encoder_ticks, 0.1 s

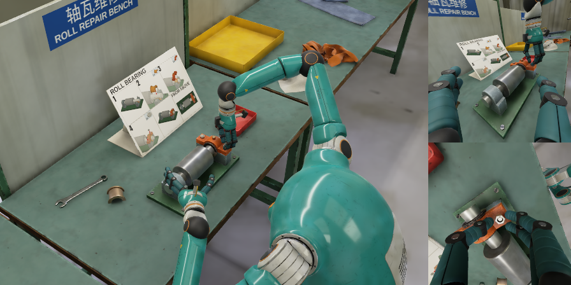R joints -16 132 40 109 -61 71 79, 445 -316 114, 0 0 -100, -75 66 0, 19, tips 0 -19 145, 12 17 146, -12 18 147. L joints 56 50 -29 138 37 -37 104, 458 -24 195, 50 -87 -7, -85 -47 -23, 126, tips 0 75 145, 12 -74 147, -12 -74 147. Torso joints 392. Base. Camera -19 957 1258, 28 -71 -65, -92 -39 2
1864,3555,2504,3284,1356,2857,2950,19,0,-19,145,12,17,146,-12,18,147,2687,2617,1713,3619,2470,1630,3237,126,0,75,145,12,-74,147,-12,-74,147,392,0,0,2048

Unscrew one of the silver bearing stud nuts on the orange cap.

1902,3573,2449,3288,1377,2831,3281,19,0,-19,145,12,17,146,-12,18,147,2686,2617,1712,3618,2469,1631,3237,126,0,75,145,12,-74,147,-12,-74,147,392,0,0,2048
